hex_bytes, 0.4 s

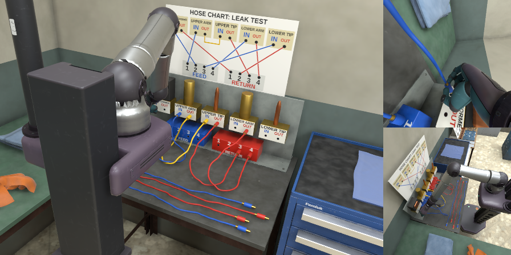R -160 681 1422, 27 76 59, -91 0 41, 3, tips 18 33 106, 18 59 108, 7 45 62, -10 44 55, -22 42 50. Base. Camera 802, 2 47 88, 100 -5 0

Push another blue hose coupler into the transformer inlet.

7D87FB8647CD8DB7D7FFF800800800800800800800800800800800800800800800800800800
